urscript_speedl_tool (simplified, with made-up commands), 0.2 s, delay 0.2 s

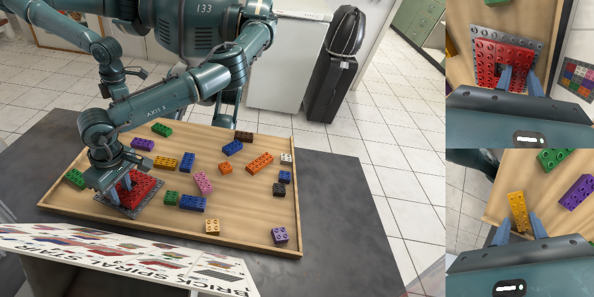R -288 490 651, 0 100 1, 54 0 -84, 41. L -211 513 356, 0 100 0, -42 0 -91, 31. Base. Camera 549, 6 69 72, 100 -8 0

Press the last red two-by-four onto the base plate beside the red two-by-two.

right: speedl(in_tool([0.002, 0.001, 0.001, 0.00, 0.00, 0.00]), a=5)
right: rq_move(161)
left: speedl(in_tool([-0.001, 0.001, 0.016, 0.00, 0.00, 0.00]), a=5)
left: rq_move(214)
set_base([0.000, 0.000, 0.00])
